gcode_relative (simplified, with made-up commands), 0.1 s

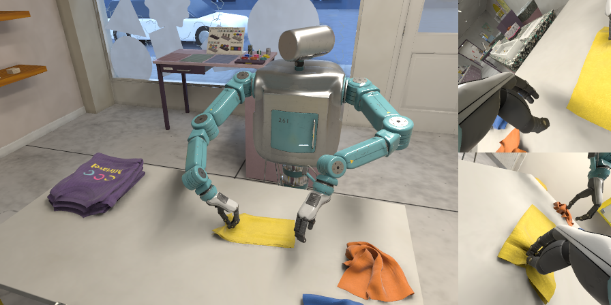R 590 -150 817, -1 2 -100, -5 100 2, 0, tips 18 46 121, 24 56 125, 4 51 124. L 641 126 893, 0 0 -100, -94 35 0, 46, tips 15 -16 124, 21 -77 126, 4 -77 126. Base. Camera 1457 180 1618, -82 -30 -48, -32 95 -4

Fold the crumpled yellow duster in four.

T1 G91 G1 X-0.3 Y0.8 Z2.0 A-0.5 B-0.3 C0.0 S0.0
T2 G91 G1 X0.0 Y0.0 Z0.0 A0.0 B0.0 C0.0 S46.1
